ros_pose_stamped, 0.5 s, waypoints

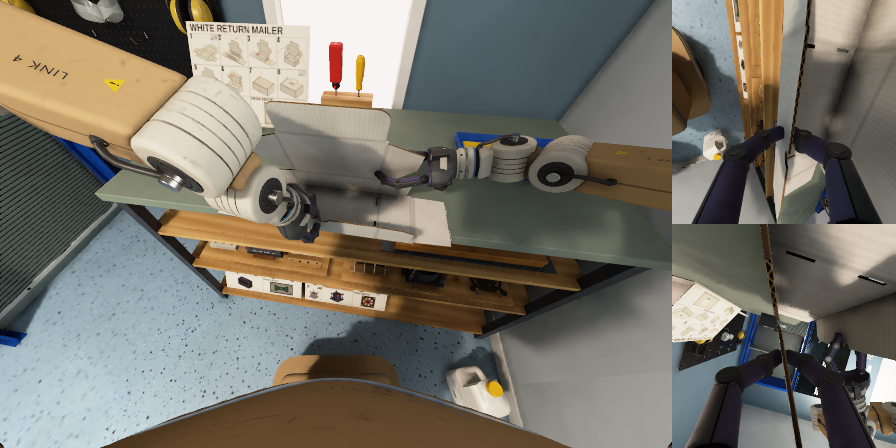R 503 -101 114, 22 93 -30, -96 15 -24, 0, tips 0 -8 144, 0 5 146. L 401 41 59, 47 -25 -85, 87 -3 49, 0, tips 0 8 145, 0 -5 145. Base. Head 0 52. Camera 105 -1 433, 62 0 -79, 0 -100 0
right_pose: {position: {x: 0.5032, y: -0.1008, z: 0.1136}, orientation: {x: -0.575, y: 0.564, z: 0.308, w: 0.507}}
right_gripper: {position: 0.0000}
right_thumb: {thumb_x: 0.0000, thumb_y: -0.0077, thumb_z: 0.1440}
right_index: {index_x: 0.0000, index_y: 0.0051, index_z: 0.1456}
left_pose: {position: {x: 0.4012, y: 0.0412, z: 0.0594}, orientation: {x: 0.713, y: 0.646, z: 0.093, w: 0.258}}
left_gripper: {position: 0.0000}
left_thumb: {thumb_x: 0.0000, thumb_y: 0.0078, thumb_z: 0.1450}
left_index: {index_x: 0.0000, index_y: -0.0052, index_z: 0.1451}
base: {forward: 0.0000, left: 0.0000, turn_left: 0.000}
head: {pan: 0.000, tilt: 0.901}

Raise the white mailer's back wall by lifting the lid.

right_pose: {position: {x: 0.5545, y: -0.1086, z: 0.1230}, orientation: {x: -0.456, y: 0.677, z: 0.364, w: 0.448}}
right_thumb: {thumb_x: 0.0000, thumb_y: 0.0151, thumb_z: 0.1311}
right_index: {index_x: 0.0000, index_y: -0.0289, index_z: 0.1207}
left_pose: {position: {x: 0.3986, y: 0.0417, z: 0.0587}, orientation: {x: 0.728, y: 0.651, z: 0.048, w: 0.210}}
left_thumb: {thumb_x: 0.0000, thumb_y: -0.0165, thumb_z: 0.1298}
left_index: {index_x: 0.0000, index_y: 0.0287, index_z: 0.1222}
